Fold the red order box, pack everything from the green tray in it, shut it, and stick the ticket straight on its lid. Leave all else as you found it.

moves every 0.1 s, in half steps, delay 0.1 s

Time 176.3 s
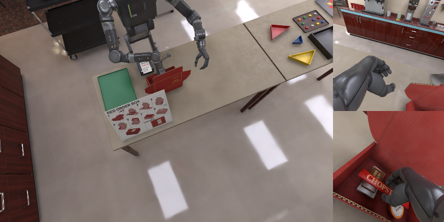C569 R487817437500600501543501410027t515526625i521569625m504569625r488567622l472567609e396772463 L552776441458571443419500559028t515475624i521432625m504432625r488432621l472429609e548772556

Rt500496500i500502500r500504500
hold
R497480501
R497440501
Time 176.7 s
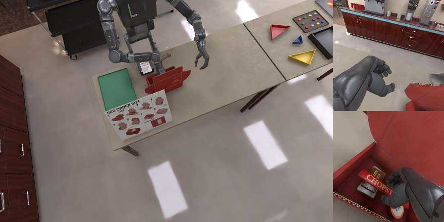C569 R487817437500600501543501409035t515522625i521572625m504571625r488572622l472574609e396772463 L552776441458571443419500559028t515475624i521432625m504432625r488432621l472429609e548772556

R496414498498496499500 L494500504500506496500t500501500i500499500m500499500r500499500l500499500
R492428498497484501500 L483504507498524486500
R487452495496474503500t500504500i500499500r500497500l501498500 L474508511497538476500
R483470494496468503500t500508499i500497500m500499500e468474479 L469510513497544471500
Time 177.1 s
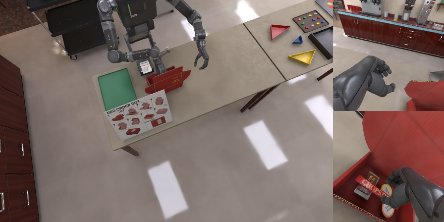C569 R486802437500600499549499413035t515522625i521572625m504571625r488572622l472574609e394767459 L550777442457573447427506568029t515475624i521431625m504431625r488431621l473428609e550771559

R482478491495466502500t500503500i500499500m501500500r500498500e463474481 L469510513497546471500
R479484489495464502500i500498500m500498500l500499500 L469510513497546471500
R477486488497464501500t500497500 L469510513497546471500
R475488487497466501500t500498500i500499500 L469510513497546471500
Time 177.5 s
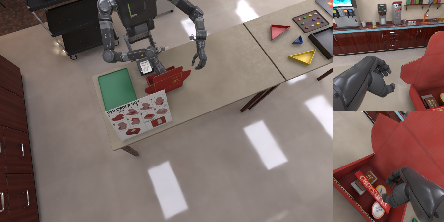C569 R482798435499600495570497429029t515526625i521570625m504570625r488570622l473572609e385762455 L544781445458582460456520588030t515476624i521431625m504431625r488431621l473428609e554766561

R475492487495466502500 L469510513497546471500
R475494487495464502500 L468510515497546471500
R475496487496464500500 L468510515497546471500
R473498486496464500500 L468510515497546471500
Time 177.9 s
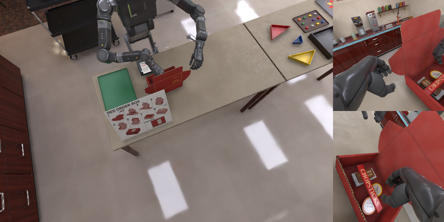C569 R478797432499600491586496450030t515524624i521569625m504569625r488570622l473572609e377758454 L538784448465589471493528596030t515476624i521431625m504431625r488431621l473428609e555764561

R472498488495466502500 L467510512497544471500
R472498488495466502500 L466512514499546472500
R475498487496464503500 L468512515499546472500
R475498487496464503500 L468512515497544471500
